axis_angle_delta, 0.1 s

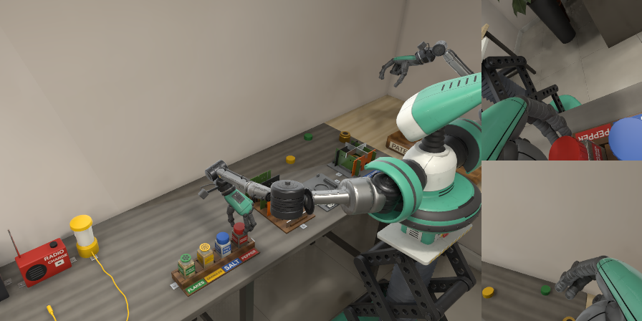R 445 -358 418, 14 45 -88, 99 -5 13, 60, tips 16 9 125, 24 84 125, 6 84 125, -10 41 66, -22 39 59. L 393 481 103, 1 -1 -100, 95 32 0, 40, tips 16 -18 124, 25 -74 125, 6 -73 125, -10 -43 56, -22 -42 51. Base. Camera -489 1158 1130, 66 -51 -56, -61 -79 0

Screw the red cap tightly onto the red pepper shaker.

right position: 0.0 0.0 0.0; gripper: 6.0; thumb: 0.0 -0.1 0.0; index: 0.0 -0.1 0.0; middle: 0.0 0.0 0.0; ring: 0.0 0.0 0.0; little: 0.1 0.0 0.0
left position: 0.1 0.0 0.0; rotation: 0.00 0.01 1.00 8.7; gripper: 5.3; thumb: -0.1 0.7 0.0; index: -0.1 -0.9 0.0; middle: 0.0 -0.9 0.0; ring: 0.0 0.2 0.3; little: 0.0 0.1 0.2
base: 0.0 0.0 0.0
